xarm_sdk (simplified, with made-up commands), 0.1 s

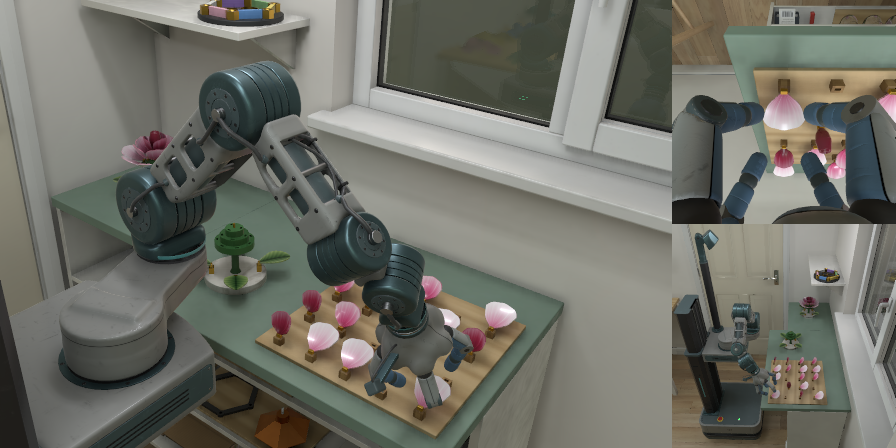R 365 -331 105, 48 0 -88, 62 71 34, 62, tips 0 -41 158, 40 0 158, 0 40 158, -40 0 157. Base. Camera -369 -664 771, 73 51 -47, 59 -81 4
arm.set_servo_cartesian([365.0, -331.1, 105.2, 158.7, 20.1, 131.3])
arm.set_gripper_position(328)
arm.move_thumb(0.0, -40.6, 157.8)
arm.move_index(40.4, 0.0, 157.6)
arm.move_middle(0.0, 40.3, 157.6)
arm.move_ring(-40.0, 0.0, 157.2)
base.move(0.0, 0.0, 0.0)

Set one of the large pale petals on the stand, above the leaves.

arm.set_servo_cartesian([372.0, -331.1, 93.1, 158.7, 20.1, 131.3])
arm.move_index(40.1, 0.0, 157.5)
arm.move_middle(0.0, 40.4, 157.5)
arm.move_ring(-40.1, 0.0, 157.1)
base.move(0.1, 0.0, 0.0)
